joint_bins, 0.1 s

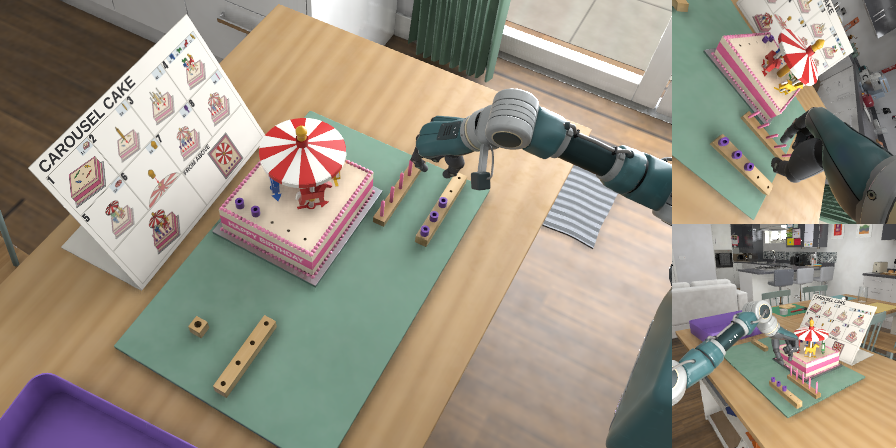R joints 2 44 0 116 33 -75 2, 490 -326 147, 4 -21 -98, 98 20 -1, 14, tips 15 26 124, 15 68 125, 7 43 74, -10 40 66, -21 39 59. Torso joints 785. Base. Camera 225 450 1143, 29 -48 -82, -86 -52 0

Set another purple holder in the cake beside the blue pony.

121 126 128 124 125 138 126 37 128 128 128 128 128 128 128 128 128 128 128 128 128 128 128 128 128 128 128
